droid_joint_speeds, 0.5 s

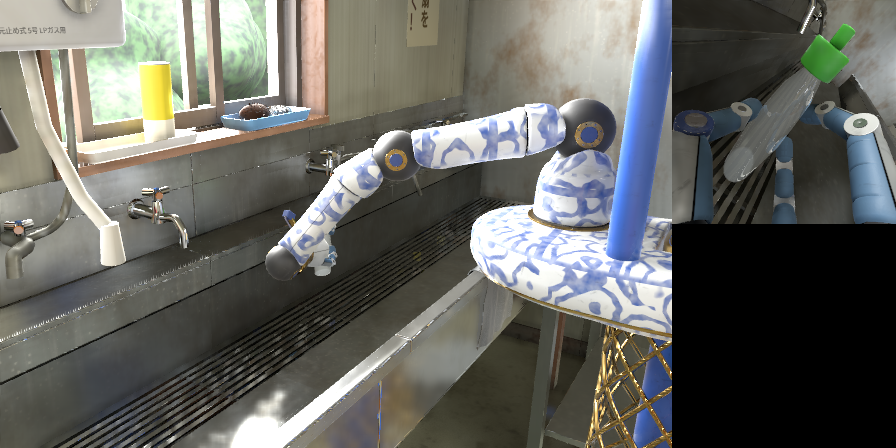R joints -26 94 2 48 102 -92 49, 626 13 203, 25 -96 -13, -96 -27 8, 38, tips 0 -32 147, 19 13 145, -23 14 145. Torso joints 588. Camera -205 1181 716, 54 -78 -31, -82 -57 0

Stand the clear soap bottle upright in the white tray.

[-0.09, -0.79, 0.10, 0.98, -0.26, 0.43, 0.10, 0.84, 0.000, 0.000, 0.000, 0.000, 0.000, 0.000, 0.000, 0.000, 0.000, 0.000]
